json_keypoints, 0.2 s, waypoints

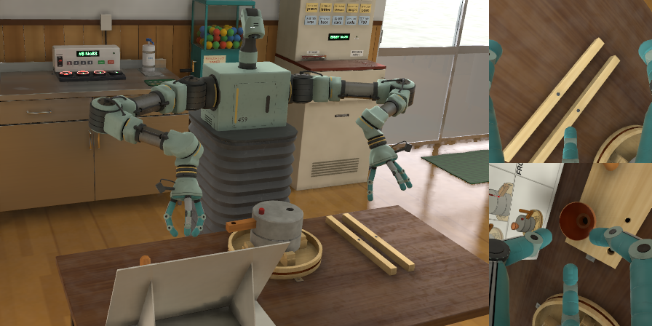R 526 -393 170, 50 -16 -85, -83 18 -53, 46, tips 0 -31 147, 27 16 147, -26 15 146. L 503 336 200, 56 15 -82, 81 -29 50, 142, tips 0 82 146, 71 -41 147, -71 -41 147. Base. Camera 1941 -907 958, -84 40 -36, 41 91 7
{"right": {"points": [466.0, -374.2, 271.6, 553.6, -399.2, 186.9, 498.9, -387.6, 152.4], "thumb": [0.0, -30.9, 147.0], "index": [27.1, 15.5, 146.9], "middle": [-26.4, 15.2, 146.5]}, "left": {"points": [436.2, 318.4, 298.0, 568.9, 312.3, 240.5, 436.9, 359.8, 159.3], "thumb": [0.0, 82.1, 146.5], "index": [71.1, -41.0, 146.5], "middle": [-71.2, -41.1, 146.9]}, "base": [0.0, 0.0, 0.000]}

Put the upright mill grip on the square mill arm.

{"right": {"points": [490.3, -443.2, 267.6, 571.5, -470.1, 177.3, 515.5, -454.6, 146.3], "index": [27.1, 15.1, 146.9], "middle": [-26.9, 15.8, 147.2]}, "left": {"points": [436.1, 318.2, 298.2, 568.8, 312.3, 240.7, 436.9, 359.7, 159.4], "thumb": [0.0, 81.1, 146.8], "middle": [-71.4, -40.5, 146.8]}, "base": [0.0, -0.2, 0.000]}
